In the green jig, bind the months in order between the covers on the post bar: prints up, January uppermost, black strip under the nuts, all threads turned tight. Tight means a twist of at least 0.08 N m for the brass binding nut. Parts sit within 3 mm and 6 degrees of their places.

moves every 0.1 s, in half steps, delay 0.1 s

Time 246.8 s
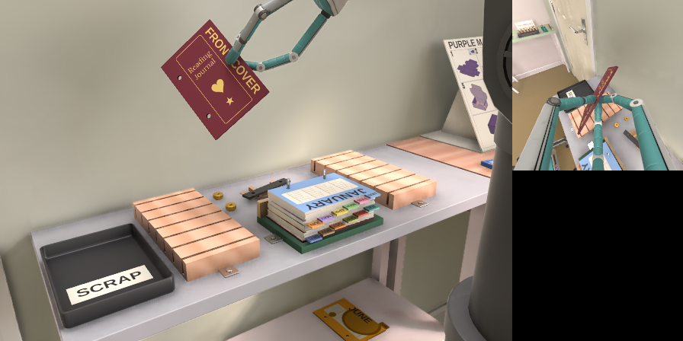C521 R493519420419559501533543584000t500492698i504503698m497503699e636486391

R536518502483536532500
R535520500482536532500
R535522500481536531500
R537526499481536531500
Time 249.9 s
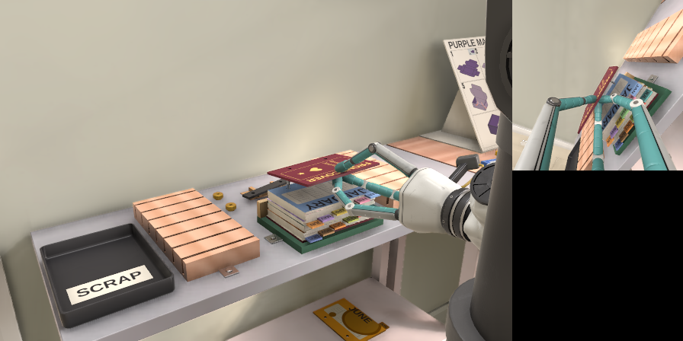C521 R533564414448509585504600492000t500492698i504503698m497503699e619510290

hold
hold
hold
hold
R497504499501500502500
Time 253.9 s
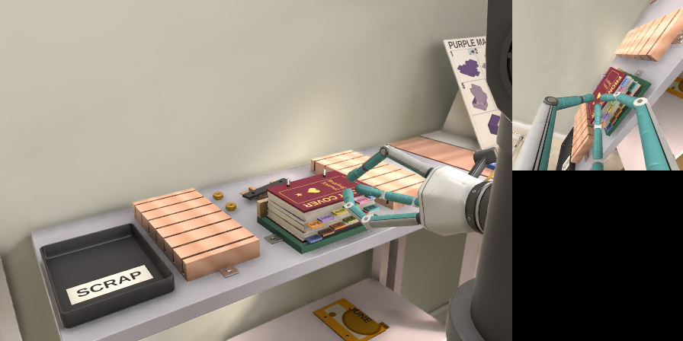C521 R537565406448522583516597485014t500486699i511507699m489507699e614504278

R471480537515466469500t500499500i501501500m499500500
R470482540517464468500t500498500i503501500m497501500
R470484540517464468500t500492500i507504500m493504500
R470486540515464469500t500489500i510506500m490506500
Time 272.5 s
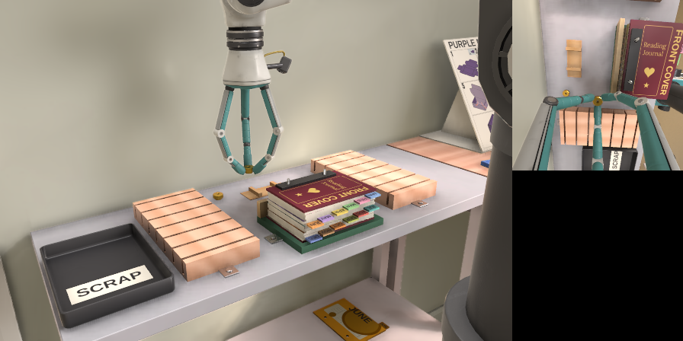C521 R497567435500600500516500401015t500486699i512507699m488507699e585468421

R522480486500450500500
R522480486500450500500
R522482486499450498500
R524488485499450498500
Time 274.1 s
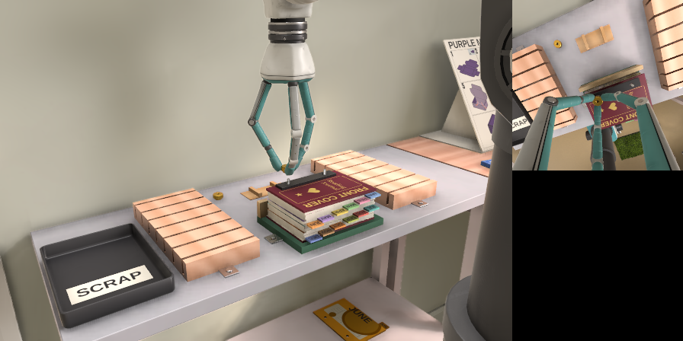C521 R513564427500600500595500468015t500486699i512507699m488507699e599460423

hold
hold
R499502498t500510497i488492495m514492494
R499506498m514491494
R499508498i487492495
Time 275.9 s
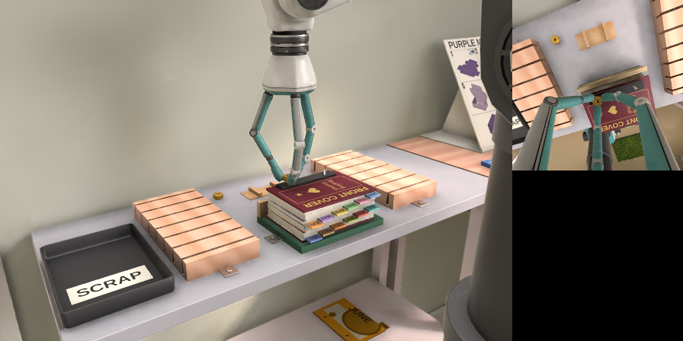C521 R513569427499600500595500470014t500486699i512507699m488507699e599462422

R501500497500624500500
R501500497500636500500
R501500497499640498500e508528488
R501500497499642498500
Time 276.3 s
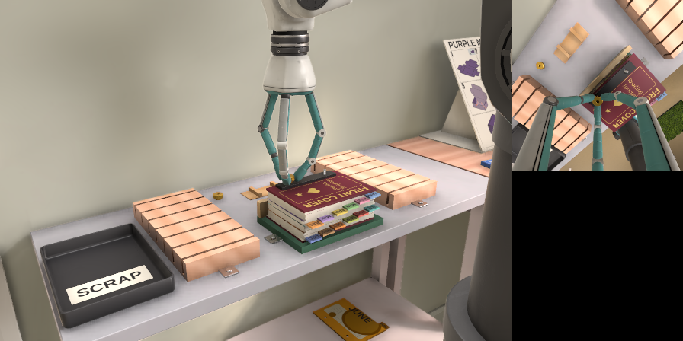C521 R513569427499600500563500423014t500487699i512506699m489507699e600466420

R501500497499642498500
R501500497502642499500
R501500497502640499500
R501500497500640500500
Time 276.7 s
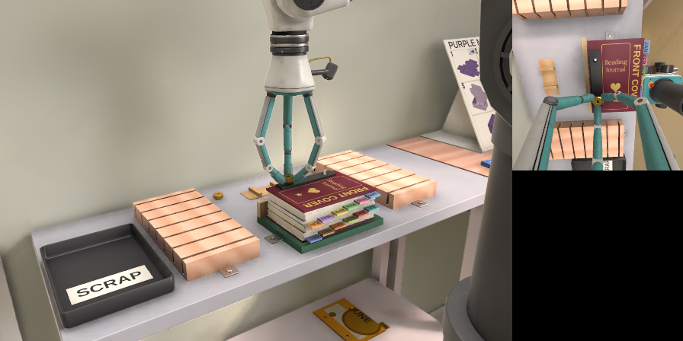C521 R513569427500600500487500401014t500487699i512506699m488507699e601471418

R499500498500640500500e505530482
R499500498500640500500
R498500496500640500500
R500500496500640500500
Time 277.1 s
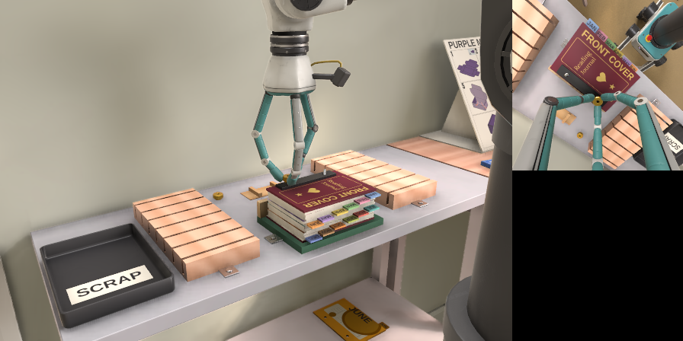C521 R513569427500600500419500441014t500487699i512507699m489507699e602477415

R501500497500640500500
R501500497500642500500e502534479
R499500498500642500500
R498500496500640500500
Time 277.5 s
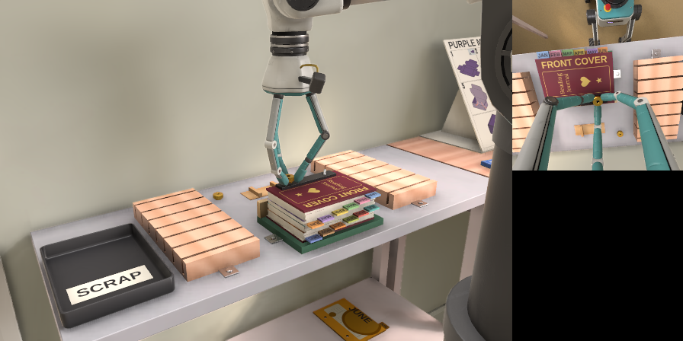C521 R513569427500600500402500518014t500487699i512507699m489507699e602483411

R498500496500640500500i483491493m516488493
R498500496500640500500
R499500498500640500500
R499500498500640500500e496538467
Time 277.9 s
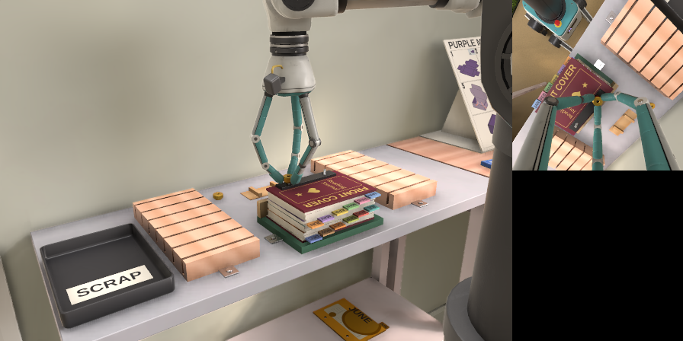C521 R513569427500600500446500584014t500487699i512507699m488507699e602489406

R501500497500640500500
R501500497500640500500
R499500498500640500500
R499500498500634500500e486544460
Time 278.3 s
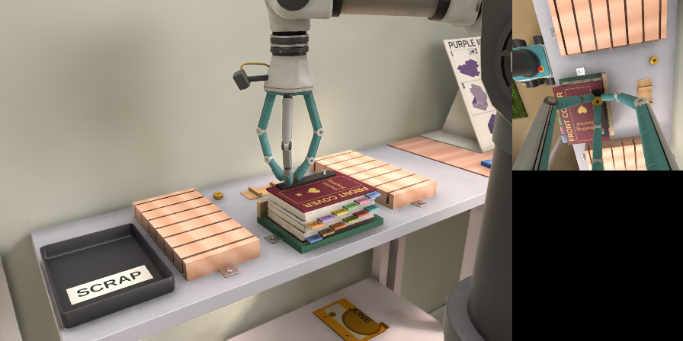C521 R513569427500600499523501597014t500487699i512507699m488506699e601496400

R499500498501598497500
R499500498502556499500t500510497i487493495m512491495
Rt500503499i496498499m504497499
R501500497500498500500t500499500i501500500m499500500
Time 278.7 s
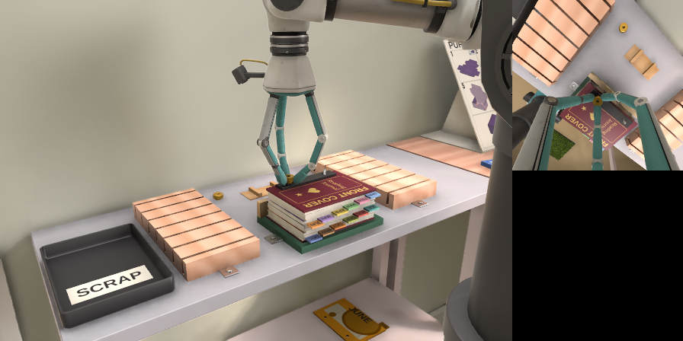C521 R513569427500600499575500566014t500487699i512507699m488506699e599502395

R501500497500454500500t500499500i501501500m499501500
R499500498500410500500t500498500i501501500m498501500
R499498498500376500500t500498500i501501500m498501500
R498496496500364500500t500498500i502501500m498501500e515450544
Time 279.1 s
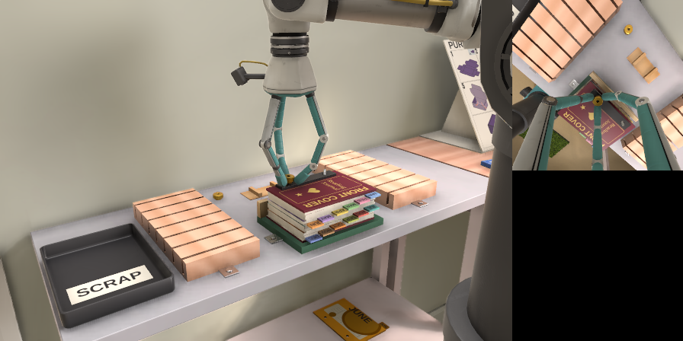C521 R513569427500600500562500579019t500484699i514508699m487507699e600501396

R498496496500360500500
R499496498500360500500m499501500
R499498498500360500500t500499500m499501500
R499498498500360500500
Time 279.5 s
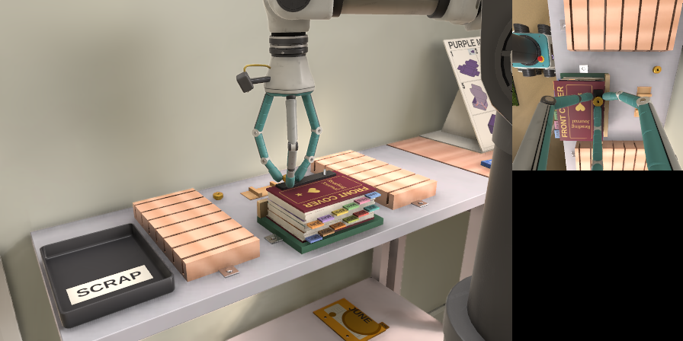C521 R513569427500600500487500599023t500482699i516509699m485509699e601493403

R499498498500360500500i501500500e508456533
R500496496500360500500
R498496496500360500500
R501496497500360500500
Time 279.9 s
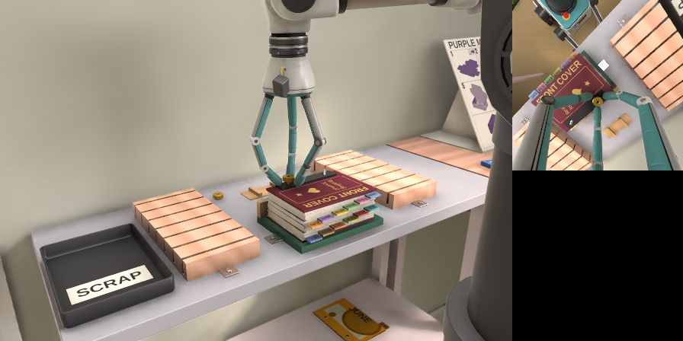C521 R513569427500600500419500559025t500481699i516509699m484509699e602486409

R499498498500360500500
R499498498500360500500
R499498498499360498500
R501496497499360498500e497460523
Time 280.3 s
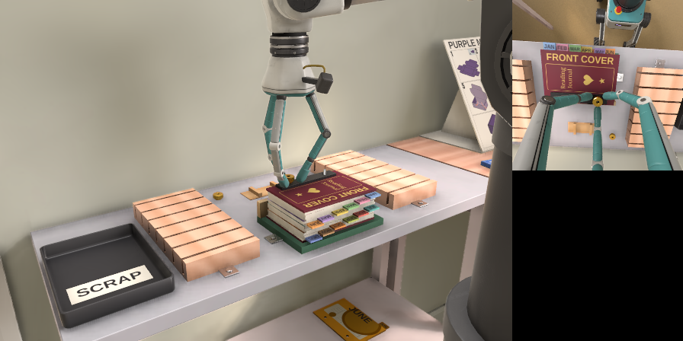C521 R513569427500600501402500482025t500481699i517509699m484509699e602480413

R501496497500360500500
R499496498500360500500
R498498496500360500500
R498498496500360500500
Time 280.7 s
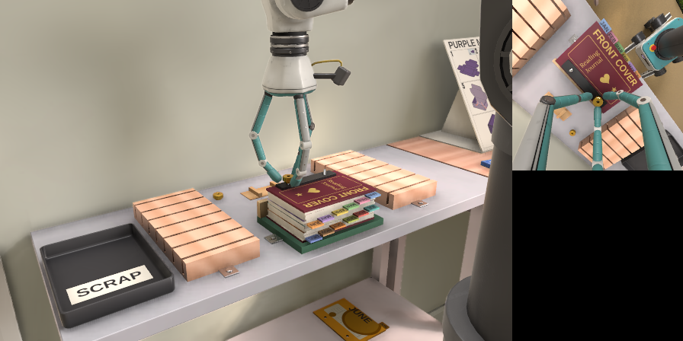C521 R513569427500600500445500416025t500481699i517509699m484509699e602474416

R498498496500360500500
R501496497500360500500e495464518
R501498497500360500500
R499498498500360500500
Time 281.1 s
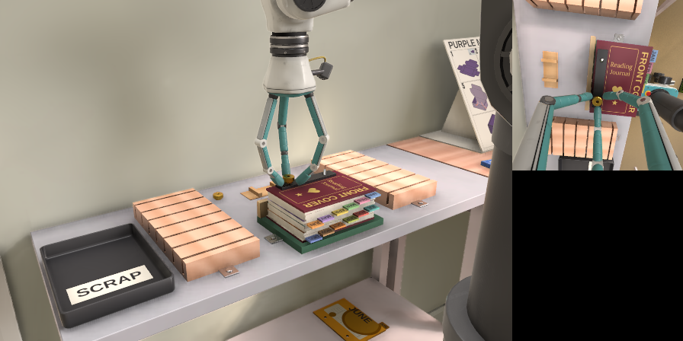C521 R513569427500600500523500403025t500481699i517509699m484509699e600469419

R498498496500360500500
R499496498500368500500t500502500i498499500m502499500
R499496498500404500500t500505500i496498500m504498500
R501498497500446500500i496498500
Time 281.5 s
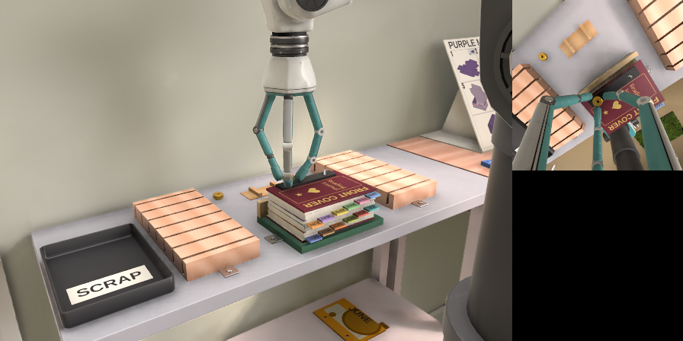C521 R513569427500600500586500449024t500482699i516509699m484509699e599464421

Rt500505500i496498500m504498500
Rt500499500i496498500m499500500
Rt500502499i497499499m503498499
Rt500508497i492495496m510495496
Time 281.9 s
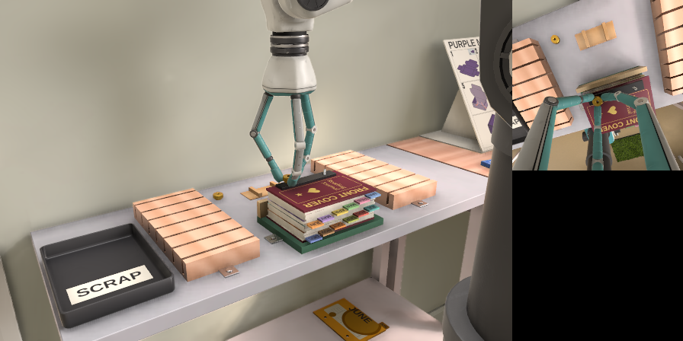C521 R513569427500600500596500471018t500484700i512507700m486508700e599463422

R498498496t500512496i489493495m513493495
hold
R498496496500524500500t500510497
R498496496500568500500
R498496496500608500500e509518491
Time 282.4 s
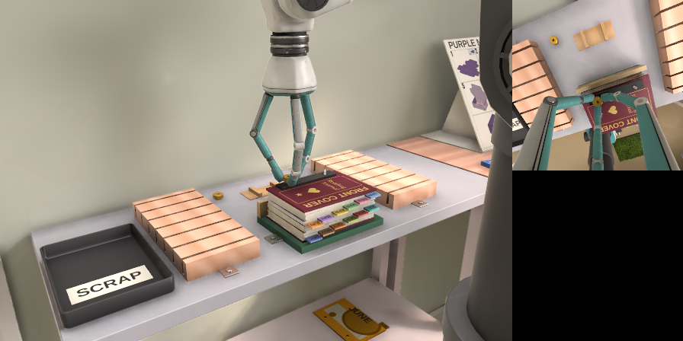C521 R513569427500600500593500464015t500486699i512506699m488507699e599463422

R499498498500630500500
R499498498500638500500
R499498498502640499500t500509497i487495496m510491496
R501498497502640499500
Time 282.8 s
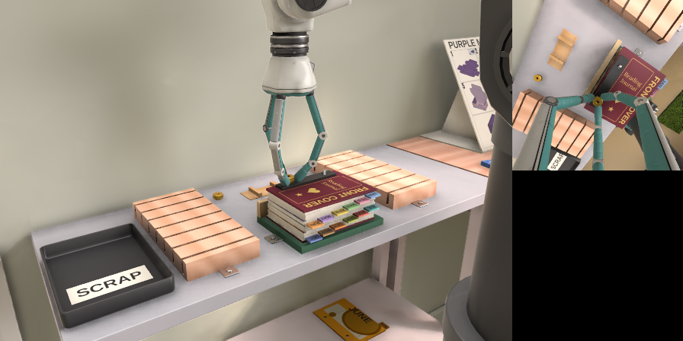C521 R513569427499600500546500411015t500486699i512506699m489508699e600467420

R501498497500640500500
R499496498500640500500e509526485
R499496498500640500500
R499498498500640500500
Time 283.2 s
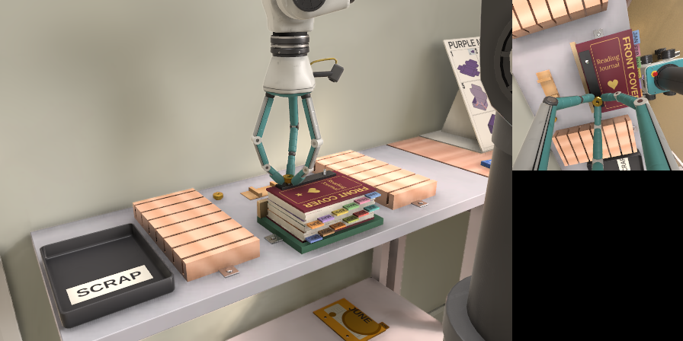C521 R513569427500600500467500406015t500486699i511507699m488507699e601472417

R498498496500640500500
R498496496500640500500
R498498496500640500500e503530483
R499498498500640500500
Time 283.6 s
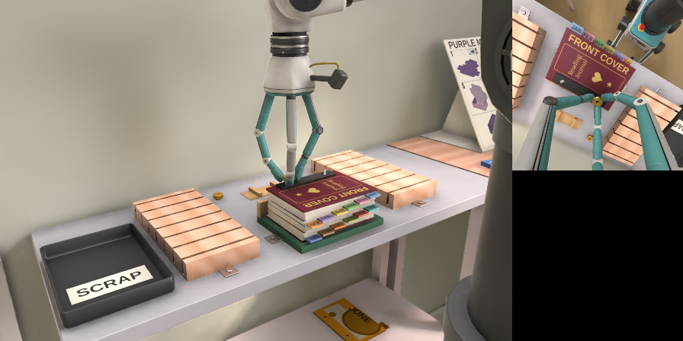C521 R513569427500600500409500459015t500486699i511507699m488507699e602478414

R499498498500640500500
R501496497500642500500i489493495
R501498497500642500500
R501498497499640498500
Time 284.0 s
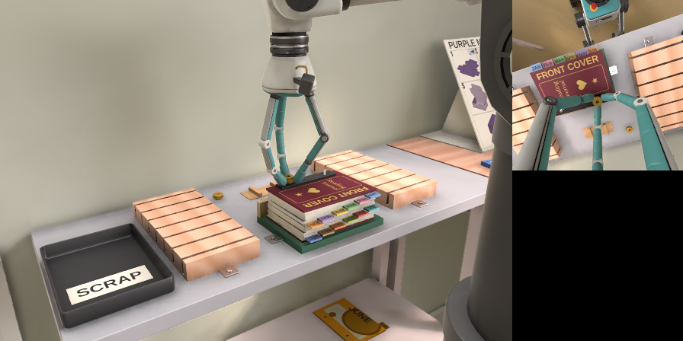C521 R513569427500600500407500538015t500486699i512507699m488507699e602483411

R499498498499640498500
R499498498500640500500e499536472
R500498496502640499500
R500496496502640499500
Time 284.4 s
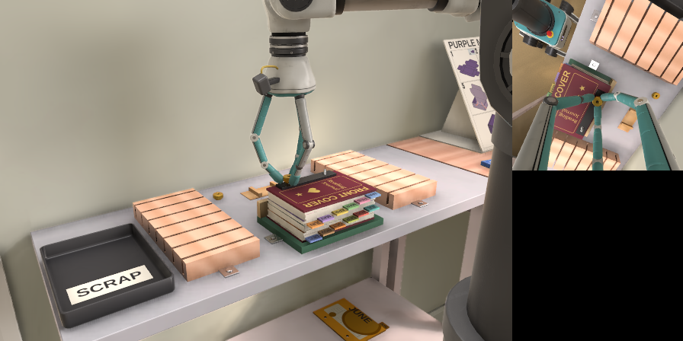C521 R513569427500600499464501593015t500486699i512506699m488507699e602490406

R500496496500640500500
R499498498500640500500e492542462
R499498498500640500500
R499498498502618499500
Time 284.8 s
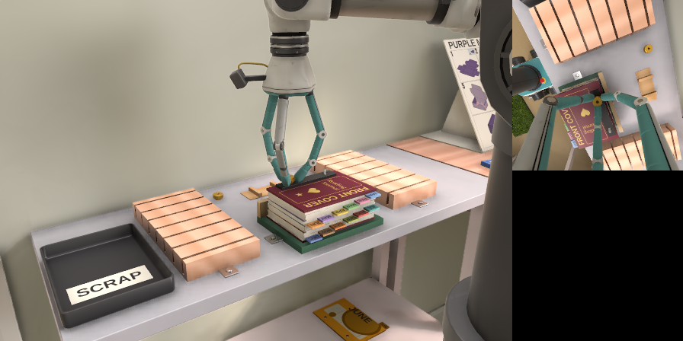C521 R513569427500600499542501591015t500486699i512506699m488507699e601497400

R500498496502576499500t500510497i486494495m512490495
R500496496502536499500t500505499i493497498m506495498
Rt500499500i500499500m500500501
R499498498500476500500i501500500m499501500
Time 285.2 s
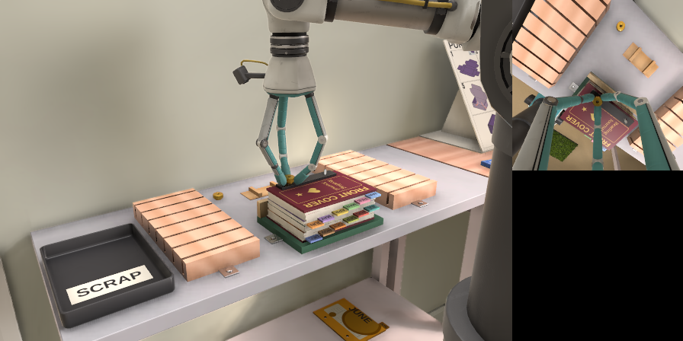C521 R513569427500600500577500564015t500486699i512507699m488507699e599502395

R499498498500432500500t500499500i501501500m499501500e510472528
R499498498500392500500t500498500i502501500m498501500
R499498498500370500500m498501500
R499498498500362500500t500498500
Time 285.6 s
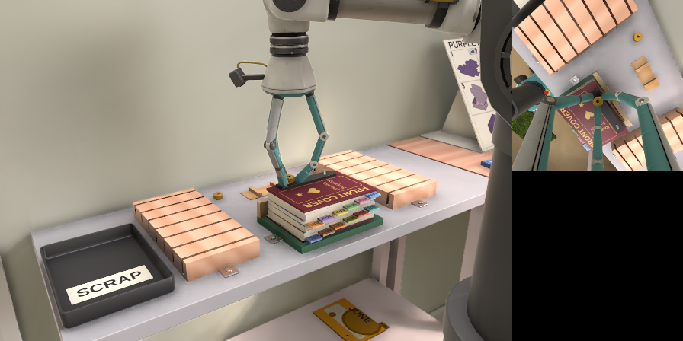C521 R513569427500600500546500589020t500483699i514508699m486509700e600499398

R501496497500360500500i501501500
R501496497500360500500t500499500i501501500m499500500e511452539
R499498498500360500500
R499498498500360500500t500499500
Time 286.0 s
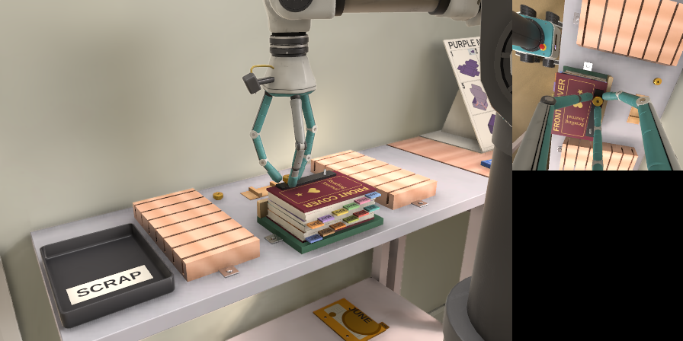C521 R513569427500600500467500595024t500482699i516509699m484509700e602492404

R498498496500360500500
R498496496500360500500
R501496497500360500500
R501498497499360498500e500458529
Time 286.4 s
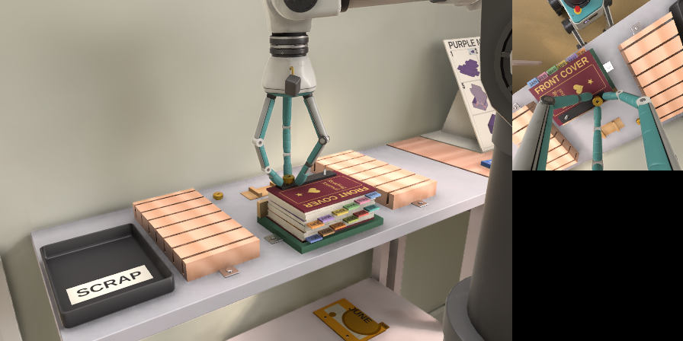C521 R513569427500600500409500541024t500481699i516509700m484509700e602485409

R499498498499360498500
R499498498500360500500
R499498498500360500500
R500498496500360500500
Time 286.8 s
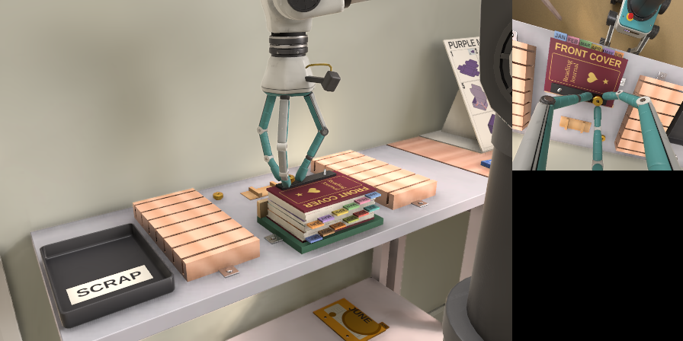C521 R513569427500600500407500463024t500481699i516509700m484509700e602479414

R500496496500360500500
R498496496500360500500e496462520
R499498498500360500500
R499496498500360500500
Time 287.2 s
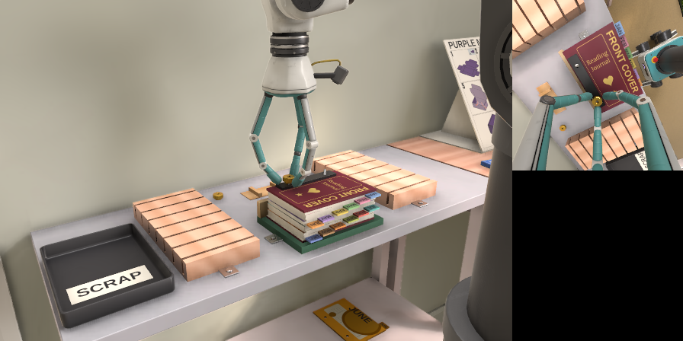C521 R513569427500600500463500407024t500481699i516509700m484509700e601473417

R501498497500360500500
R501498497500360500500
R501498497500360500500
R499496498500360500500
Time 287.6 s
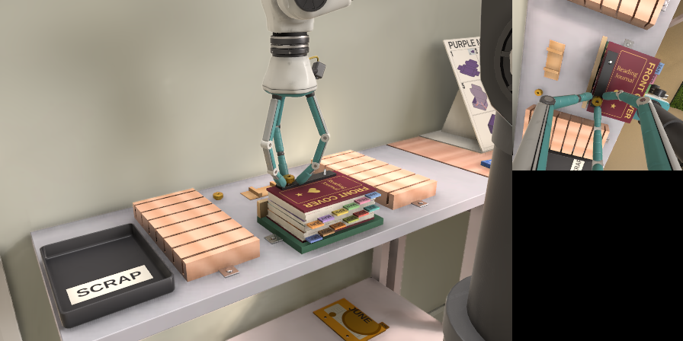C521 R513569427500600500542500409024t500481699i516509700m484509700e600468419

R498496496500360500500e491466515
R498498496500384500500t500504500i496498500m505497500
R499498498500426500500
R499498498500466500500t500504500i496498500m505497500
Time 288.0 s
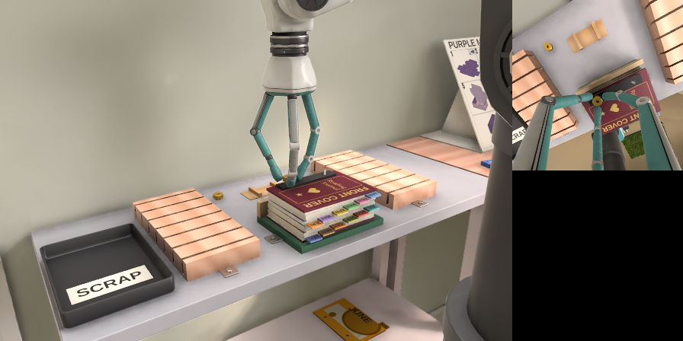C521 R513569427500600500592500462020t500483699i514508700m487508700e598463422

Rt500505500i499500500m501500500
Rt500503499i496497498m506497498
Rt500507497i489493496m513493495
Rt500512495i483489493m519489492
Rt500513495i483489493m519490492
R499496498500506500500t500508498i489493496m513493495
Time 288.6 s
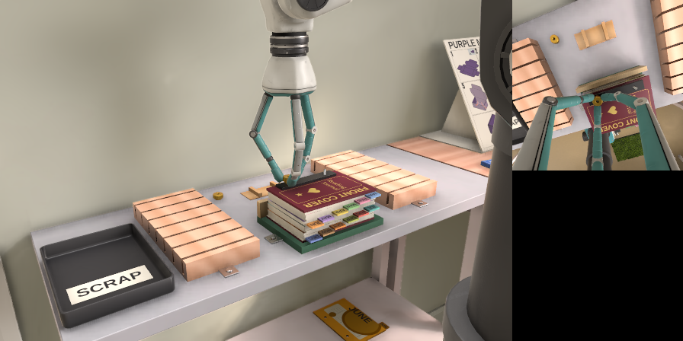C521 R513569427500600500595500470014t500486699i512507699m488506700e598462422

R498496496500544500500
R498498496500588500500
R498498496502622499500t500508497
R499498498502636499500
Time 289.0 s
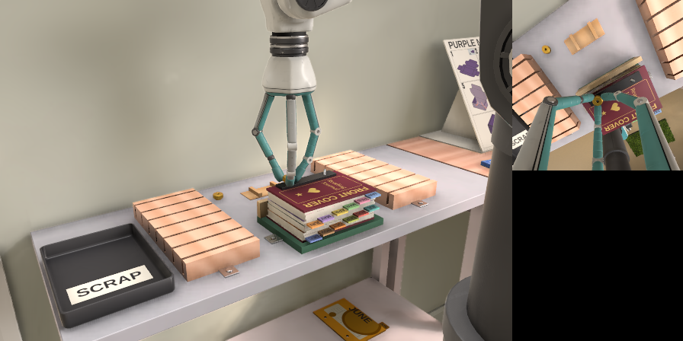C521 R513569427500600499583500444015t500486699i513506699m489507700e599463422

R501498497502640499500i487495495e512526488
R501498497500640500500
R501496497500640500500
R501498497500640500500
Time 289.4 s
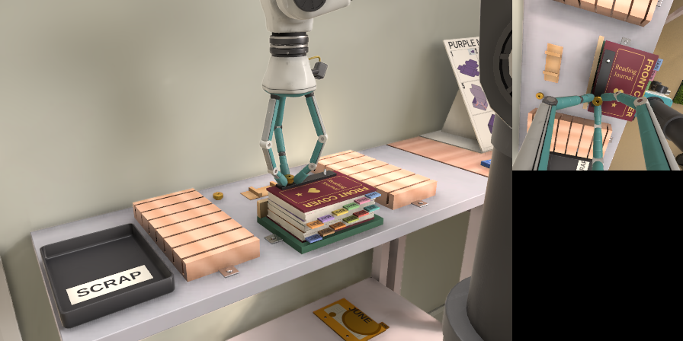C521 R513569427500600500517500401015t500486699i512507699m489507700e600468419

R499498498502640499500
R499498498502640499500
R499498498500640500500
R501498497500640500500e507528482
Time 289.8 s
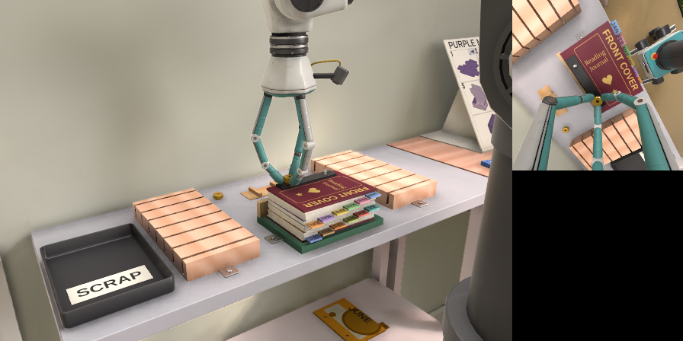C521 R513569427500600500440500420015t500486699i512507699m489507700e601474417

R500498496500640500500
R500496496500640500500m512491495
R498498496500640500500
R499498498500640500500
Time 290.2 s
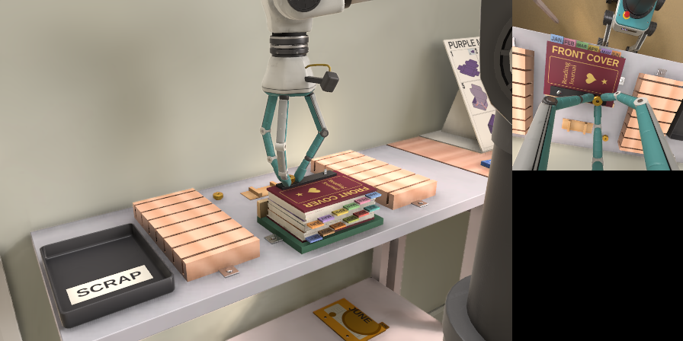C521 R513569427500600500401500488015t500486699i512507699m489506700e602479413

R499498498500640500500e502534479
R498496496500640500500
R498496496500640500500
R500498496500640500500
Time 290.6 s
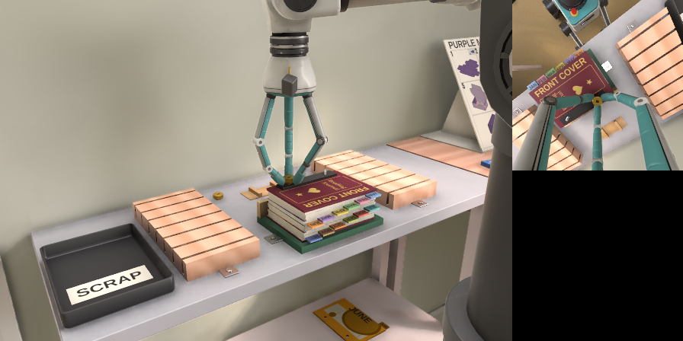C521 R513569427500600500423500564015t500486699i512507699m488506700e602485409

R500498496500640500500
R501498497499640498500e497538469
R499496498499640498500
R499498498502640499500t500509497i487494495m513491494
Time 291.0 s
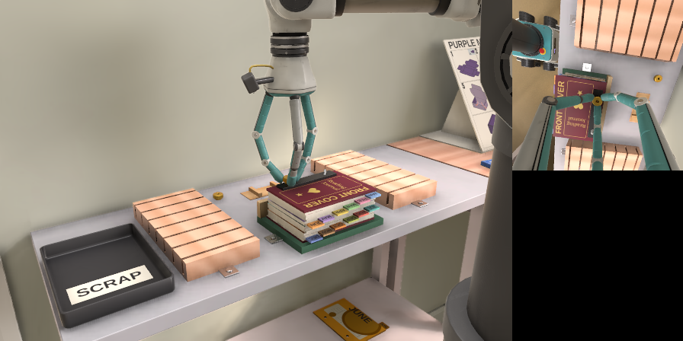C521 R513569427500600499493501600015t500486699i512507699m489506700e602492404

R498498496502642499500t500508498i488494496m512492495
R500498496502634499500e489540461
R498496496500598500500t500509497i486493495m514491494
R499496498500554500500t500508498i489495496m511493496
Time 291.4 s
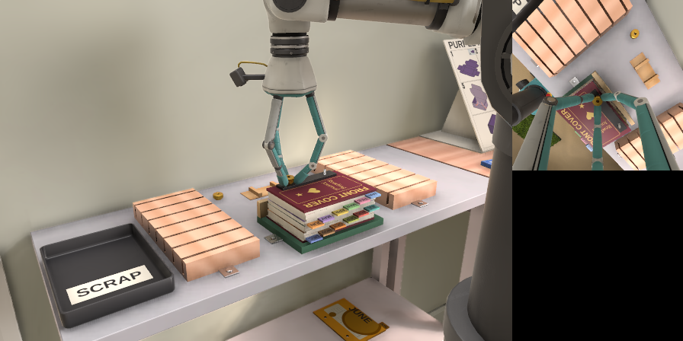C521 R513569427500600500566500575015t500486699i512507699m489506700e600500397

Rt500502500i496498499m504498499
R499498498502498499500t500499500i501500500m499500500
R499498498502456499500t500499500i501501500m499500500
R499498498500410500500t500498500i501501500m498501500
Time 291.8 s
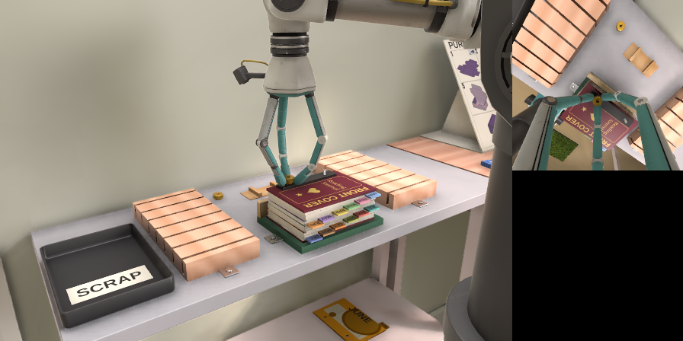C521 R513569427500600500575500566017t500484699i513507700m487507700e599501396

R499498498500378500500t500498500i502501500m498501500
R499498498500364500500t500498500
R501498497500362500500i502501500m499501500e514452542
R500498496500360500500m498502500
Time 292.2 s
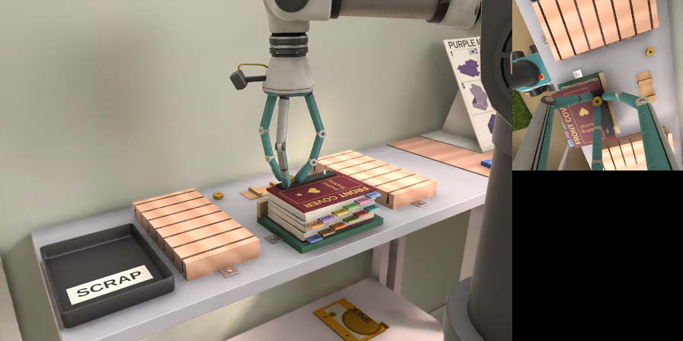C521 R513569427500600500517500598022t500482699i515509700m485508700e601496401

R501498497500360500500
R500498496500360500500
R499496498500360500500
R498496496500360500500e503456531
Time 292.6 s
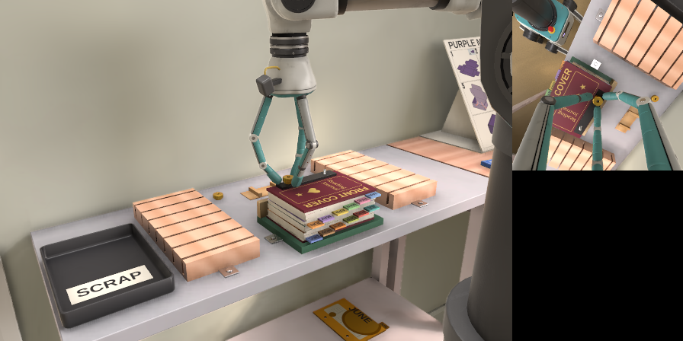C521 R513569427500600500441500580024t500482699i516509700m484509700e602489407

R499498498499360498500
R499498498499360498500t500499500
R499498498500360500500
R501498497500360500500
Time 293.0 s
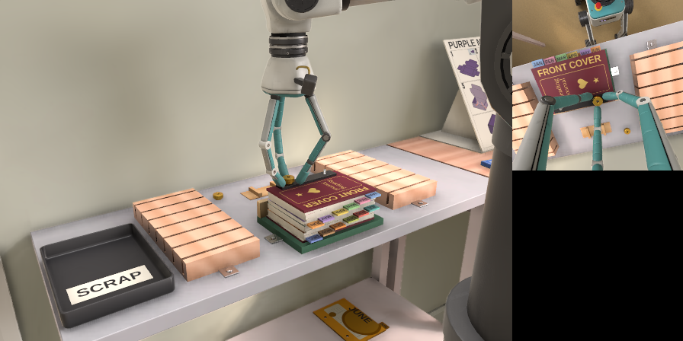C521 R513569427500600500401500512025t500481699i516509700m483509700e602482411

R501498497500360500500
R501496497500360500500
R498496496500360500500e496460521
R499496498500360500500
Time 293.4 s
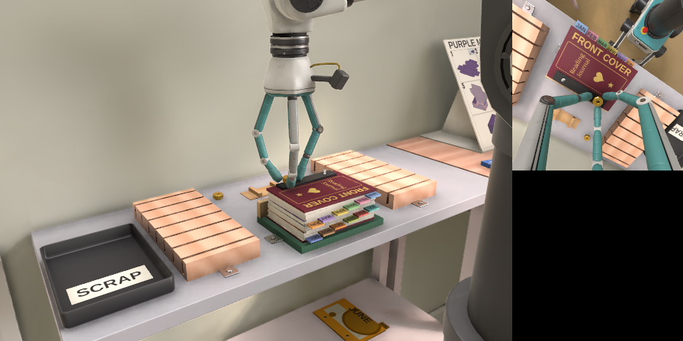C521 R513569427500600500430500429025t500481699i516509700m483509700e602475416

R499498498500360500500
R499498498500360500500
R499498498500360500500
R498498496500360500500
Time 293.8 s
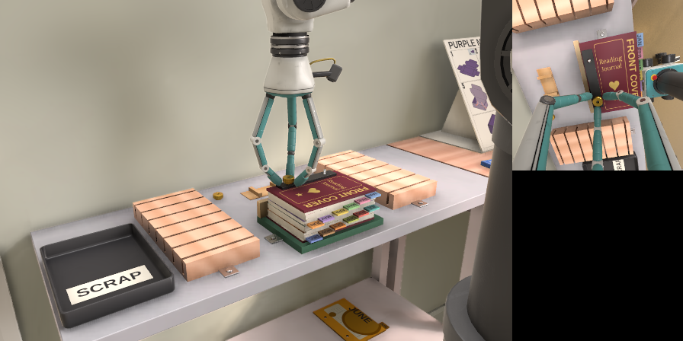C521 R513569427500600500493500400025t500481699i516509700m483509700e601471418

R499496498500360500500
R499496498500360500500e494464516
R500498496500360500500
R499498498500368500500t500502500i497498500m503498500
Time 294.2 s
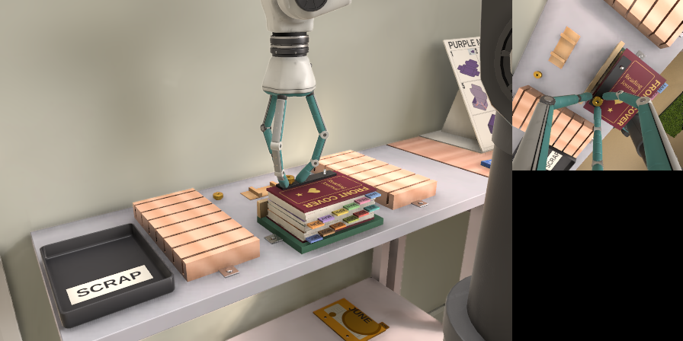C521 R513569427500600500567500426025t500481699i516509700m483509700e600466420

R500498496500404500500t500505500i495497500m505497500
R499498498500446500500m505497500
Rt500505500i495497500m505497500
Rt500502499i496497498m505498498
